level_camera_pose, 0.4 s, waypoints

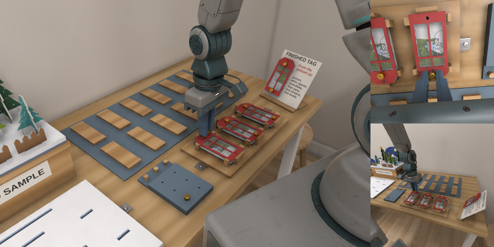R 53 444 602, 0 100 0, -65 0 -76, 11. Base. Camera 496, 0 58 82, 100 -1 0
R513611400500600500435500424011 B500500500

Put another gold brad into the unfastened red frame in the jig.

R513613400501600499436500424009
